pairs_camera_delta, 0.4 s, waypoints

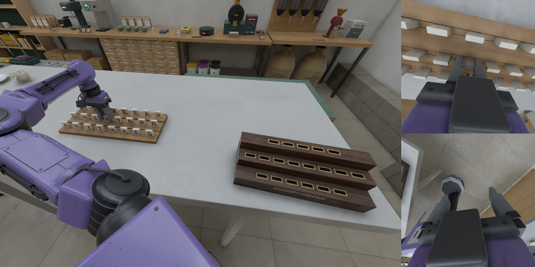R 636 248 -3, 0 69 72, 58 59 -57, 94. L -445 -81 708, 0 69 72, 99 10 -10, 29. Base. Head 45 46. Camera 1556, 0 -69 -72

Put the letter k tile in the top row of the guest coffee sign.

R: position x=+0 y=+1 z=+0 rotation rx=+0.0 ry=+0.2 rz=+0.2 | L: position x=+0 y=-17 z=-18 rotation rx=+0.0 ry=-0.7 rz=-0.1 grip=-15 | base forward=-1 left=+0 turn_left=-0.1 | head pan=-0.2 tilt=-0.1
